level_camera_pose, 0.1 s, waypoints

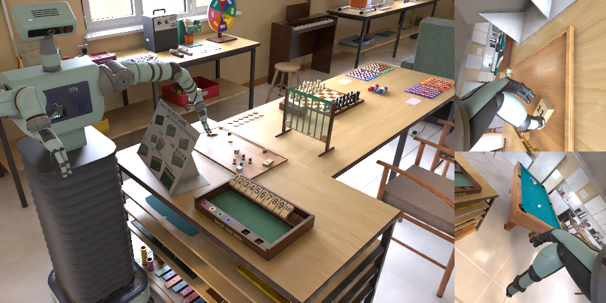R -475 592 935, 0 100 0, 68 0 -73, 81, tips 13 -10 103, 20 89 104, 5 90 105. L -90 931 1852, 41 91 7, -16 0 99, 37, tips 12 -15 105, 20 -64 105, 5 -64 106. Base. Camera 973, 1 50 87, 100 -1 0
R381648484500600500568500427081t500500500i500500500m500500500 L478733713541591507484500599037t500500500i500500500m500500500 B500500500

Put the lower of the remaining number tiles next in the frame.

R381648484500600500568500426081 L477735714540591506485499599037 B499500500
